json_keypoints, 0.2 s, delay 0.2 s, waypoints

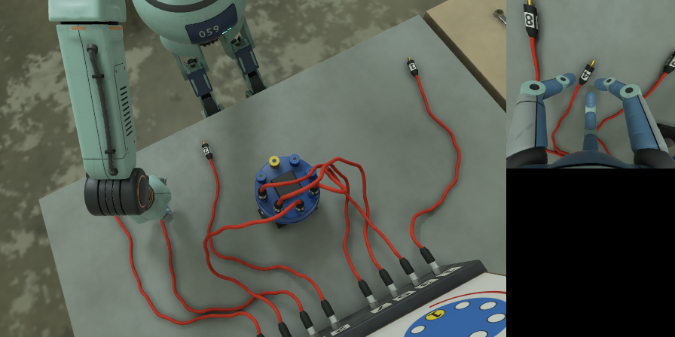R 471 -308 57, -21 -4 -98, 21 97 -8, 27, tips 0 -34 147, 13 8 146, -13 8 146. Base. Camera 762 -129 784, -34 5 -94, 44 89 -11
{"arm": {"points": [495.7, -303.0, 174.4, 465.8, -331.0, 59.2, 475.6, -284.8, 55.2], "thumb": [0.0, -34.2, 146.8], "index": [13.3, 7.6, 146.4], "middle": [-13.5, 7.7, 146.2]}, "base": [0.0, 0.0, 0.000]}

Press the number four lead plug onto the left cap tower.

{"arm": {"points": [496.6, -310.5, 153.7, 463.8, -334.1, 38.2, 474.6, -287.4, 35.5], "thumb": [0.0, -34.6, 146.7], "index": [12.8, 8.0, 146.0], "middle": [-13.0, 8.1, 146.3]}, "base": [0.4, 0.0, 0.000]}
